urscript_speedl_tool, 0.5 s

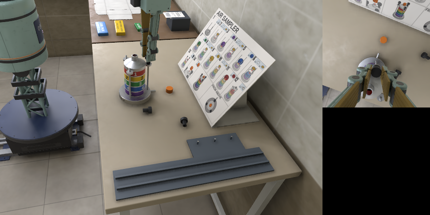R -15 445 790, 0 100 0, 46 0 -89, 25. Base. Camera 632, 4 66 75, 100 -7 0

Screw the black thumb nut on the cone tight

speedl(in_tool([0.000, 0.000, 0.001, 0.00, -0.01, 1.46]), a=5)
rq_move(224)
set_base([0.000, 0.000, 0.000])
